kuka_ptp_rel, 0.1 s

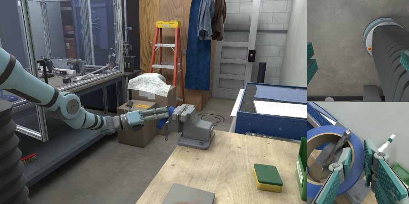R joints 43 6 17 -116 -60 -87, 583 -459 105, 56 -81 15, -70 -37 61, 19. L joints -25 147 120 132 -42 24, 337 321 220, 0 0 -100, 0 -100 0, 120. Torso joints 436. Camera -281 -797 450, 87 39 -30, 40 -91 0

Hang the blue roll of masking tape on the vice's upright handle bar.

R: PTP_REL {A1 0.11, A2 0.00, A3 -0.24, A4 -0.08, A5 -0.04, A6 0.14}
R: GRIP(0.0)
L: PTP_REL {A1 -0.02, A2 0.05, A3 -0.02, A4 0.06, A5 0.01, A6 -0.03}
